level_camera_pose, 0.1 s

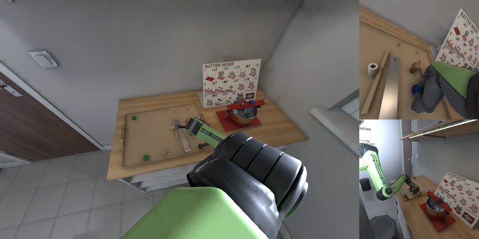R 78 651 414, 0 100 0, 25 0 97, 16, tips 17 25 106, 17 69 108, 6 44 74, -10 40 66. Base. Head -41 53. Camera 667, 0 80 61, 100 0 0
R520663354500600500525500597016t500500500i500500500m500500500r500500500 B500500500 E500500

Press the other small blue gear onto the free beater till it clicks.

R520664354500600500523500597016i500499500
